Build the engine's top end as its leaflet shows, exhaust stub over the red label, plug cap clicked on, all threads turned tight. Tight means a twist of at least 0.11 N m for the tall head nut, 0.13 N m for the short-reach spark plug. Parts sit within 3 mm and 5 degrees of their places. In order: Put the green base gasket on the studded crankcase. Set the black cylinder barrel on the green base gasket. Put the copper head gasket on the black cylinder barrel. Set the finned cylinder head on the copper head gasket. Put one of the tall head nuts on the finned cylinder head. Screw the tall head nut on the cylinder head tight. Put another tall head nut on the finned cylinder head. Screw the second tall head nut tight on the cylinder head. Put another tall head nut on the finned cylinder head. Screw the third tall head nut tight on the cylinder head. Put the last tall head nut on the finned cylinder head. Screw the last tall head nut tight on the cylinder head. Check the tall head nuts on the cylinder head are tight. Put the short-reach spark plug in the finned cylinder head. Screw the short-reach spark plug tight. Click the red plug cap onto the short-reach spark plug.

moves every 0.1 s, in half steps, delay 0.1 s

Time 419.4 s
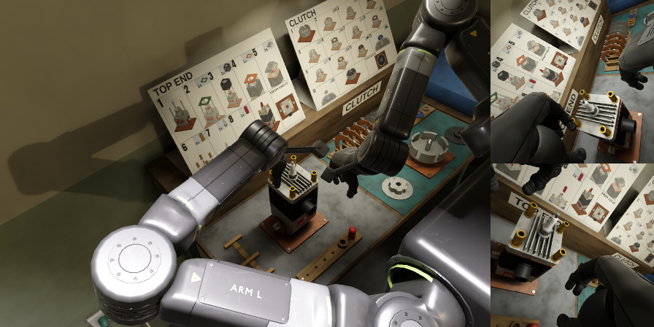C546 R541680395508600498460505592035t515522624i523571625m506571625r490540566l478539560e587593429 L502660395500600499489499401016t514474624i515432625m507456575r490460566l478461559e454601307

R521616496488412503500e568592553 L542512560503488500500
R522612494493426512500e582626551 L525536533
R523600490499440517500e592646544 L510550510500496500500
R524574489504462518500e585634528 L501556498e497516513
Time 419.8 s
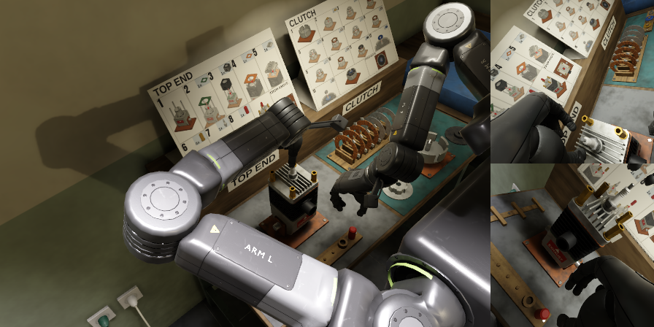C546 R546701394510599496416510553035t515522624i523571625m506571625r490540566l478539560e599611439 L510662408500600500498500400016t514474624i515432625m507456575r490460566l478461559e460599323

R519548492506480515500e564598512 L501554496e493528509
R511524496505492509500e538556504 L501546496
Re514522501 L500538497
hold
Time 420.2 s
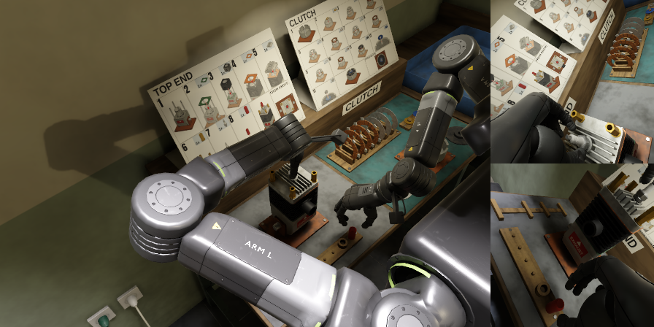C546 R549712392501600499407501537035t515522624i523571625m506571625r490540566l478539560e612631443 L510672408500600500499500400016t514474624i515432625m507456575r490460566l478461559e459604325

L500506497
hold
hold
Lm499501500
hold
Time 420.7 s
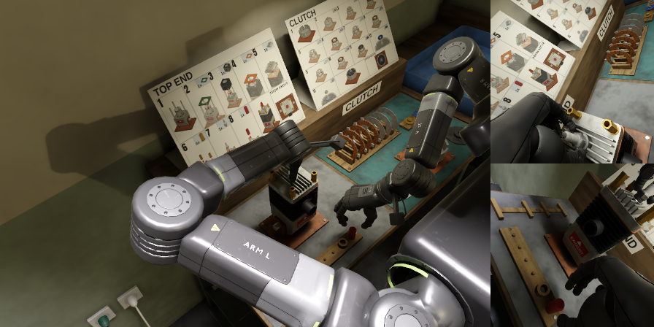C546 R549713392500600500407500537035t515522624i523571625m506571625r490540566l478539560e612631443 L510675408500600500499500400015t514474624i515432625m506456575r490460566l478461559e459605326

R498498499
R497498498
hold
hold
Lm500501499
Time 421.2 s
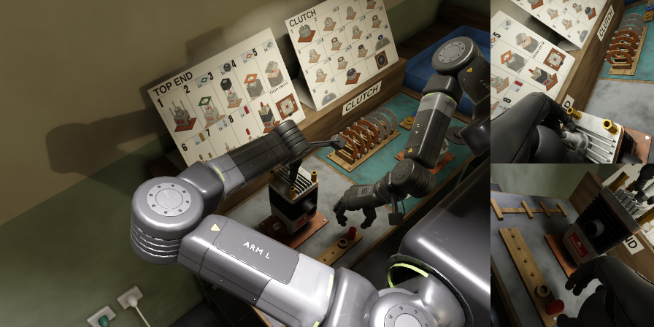C546 R548713392500600500407500537035t515522624i523571625m506571625r490540566l478539560e612631443 L510675408500600500499500400015t514474624i515432625m506457574r490460566l478461559e459605326

hold
Lt501497500i500503500m501500500
Lt501495500i500505500
Li500505500
Lt500496500i500505500
L501500498t500501500i500505500
Lt500499499i500502499
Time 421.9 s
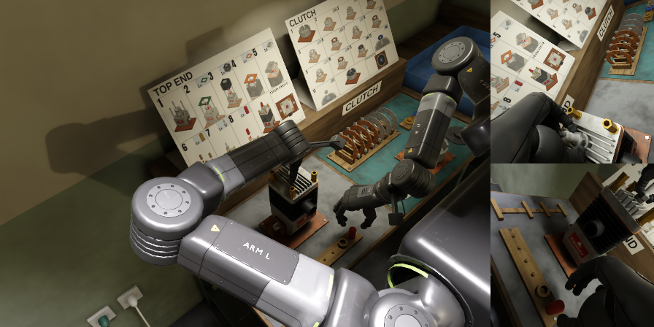C546 R548713392500600500407500537035t515522624i523571625m506571625r490540566l478539560e612631443 L510675408500600500499500400009t515471624i515437626m507456574r490460566l478461559e459605326

Lt502484495i503516494m500500498r500500498l501500499
Lt503470488i505527487m500500497r500500497l501500497
L501498498502502501500t504464483i507534482m500500497
L502498497502510501500t504465484m500500497r500500497
L501498498500522500500t503473489i504526488m500500497r500500497l501500498
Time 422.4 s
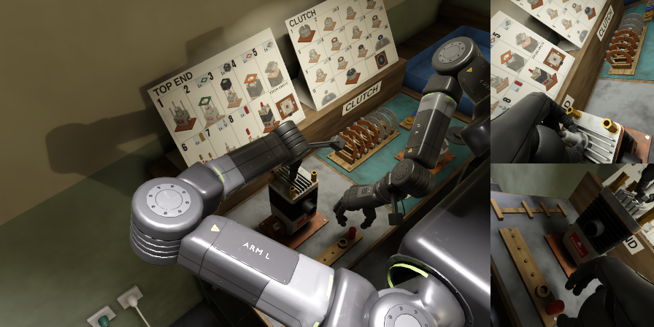C546 R548713392500600500407500537035t515522624i523571625m506571625r490540566l478539560e612631443 L510675408500600500498500400006t515469623i516440625m507456571r490460563l479460557e459605326

L501498498500538500500t503476491i504524490m500500497l501499498
L501498498500550500500m500500497r500500497l500500498
L501498498500558500500m500500497l500500498
L504498498500562500500m500500497r500499497l500500498
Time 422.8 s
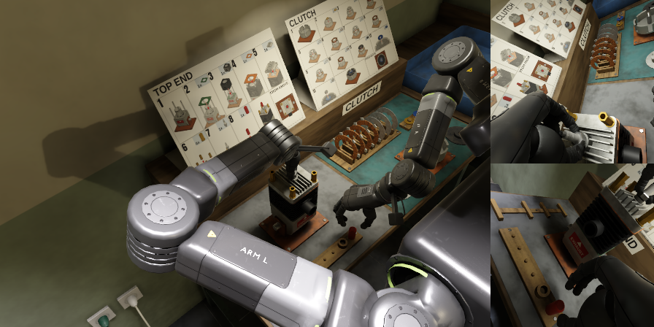C546 R548713392500600500407500537035t515522624i523571625m506571625r490540566l478539560e612631443 L510675408500600500473500404006t514469624i519439625m507456568r490460560l479460554e458606324

L504498498500562500500
L504498498503562500500t505480493i500520492m500500497r500499498l500499498
L504498498501562498500t506477492i500522491r500499498
L502498497500562500500t506479493i500520492m500499498e501542518
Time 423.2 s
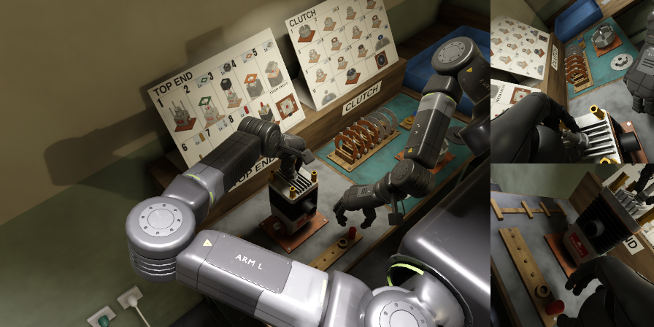C546 R548713392500600500407500537035t515522624i523571625m506571625r490540566l478539560e612631443 L510675408500600500438500422006t514469624i519440625m507456564r490459557l478459552e456613323

L504498498500562500500t506477492i502522491r500499499l500499499
L503498500502562501500t504484495i502515495m500499499r500499499
L504498498500562500500t502484495r500498499
L504498495500560500500t501480493i502518492
